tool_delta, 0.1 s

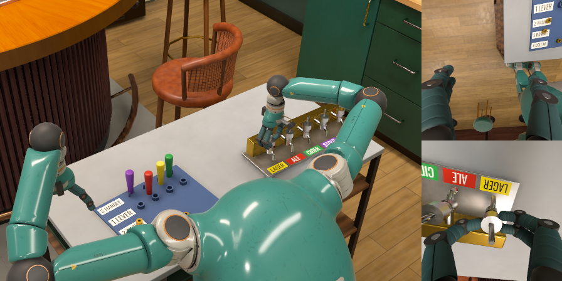R 249 1249 1572, 0 100 0, -64 0 -77, 24, tips 0 -23 129, 12 19 131, -12 18 130. L -322 1028 992, 1 100 0, 87 -1 50, 126, tips 0 75 145, 12 -74 147, -12 -74 147. Base. Camera 1335, 2 62 78, 100 -4 0

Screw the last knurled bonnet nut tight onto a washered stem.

R499501499500500554485t500505498i500495498m500496498 L500500500 B500500500
